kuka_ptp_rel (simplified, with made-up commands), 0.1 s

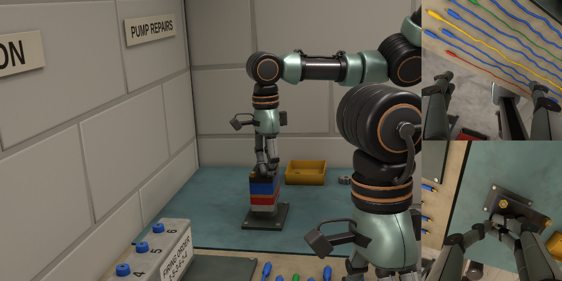R joints 13 23 83 22 -97 88, 486 -385 141, 0 0 -100, 0 -100 0, 0, tips 0 -8 144, 12 9 145, -12 0 143. L joints 24 0 77 0 -101 90, 545 238 162, 0 0 -100, 0 -100 0, 126, tips 0 75 145, 12 -74 147, -12 -74 147. Torso joints 897. Base. Camera 789 687 521, -15 -95 -26, -98 18 -8

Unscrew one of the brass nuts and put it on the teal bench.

R: PTP_REL {A1 0.09, A2 -0.04, A3 -0.18, A4 0.04, A5 0.01, A6 -11.98}
R: SET_thumb({thumb_x 0.0, thumb_y -1.5, thumb_z 0.6})
R: SET_index({index_x 0.0, index_y 1.6, index_z 0.1})
R: SET_middle({middle_x 0.0, middle_y 1.1, middle_z 0.6})
L: PTP_REL {A1 0.06, A2 0.00, A3 -0.12, A4 0.00, A5 0.04, A6 0.00}
